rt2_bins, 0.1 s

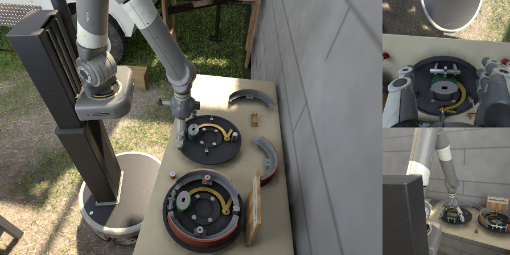R 385 -133 79, 1 1 -100, 22 98 2, 152, tips 0 -90 178, 30 91 178, 0 86 179, -30 91 178. Base. Camera 367 -839 827, 5 69 -73, 100 -7 0

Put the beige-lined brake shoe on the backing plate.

0 128 129 130 128 128 128 2 128 134 128 128 123 128 128 121 128 128 122 128 128 128 128
